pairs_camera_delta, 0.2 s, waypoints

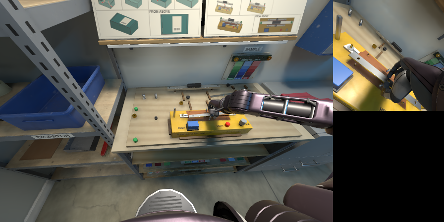R 218 17 549, 0 66 75, -6 -75 66, 6, tips 15 25 90, 15 50 92, 5 38 54, -8 35 49, -18 34 44. Base. Camera 542, 0 -66 -75

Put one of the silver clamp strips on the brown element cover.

position x=+0 y=+5 z=+5 rotation rx=+0.0 ry=+0.0 rz=-0.7 grip=-6 thumb thumb_x=+0 thumb_y=+4 thumb_z=-2 index index_x=+1 index_y=-4 index_z=-2 middle middle_x=+0 middle_y=+0 middle_z=+0 ring ring_x=+0 ring_y=+0 ring_z=+0 little little_x=+0 little_y=+0 little_z=+0 | base forward=+0 left=+0 turn_left=+0.0
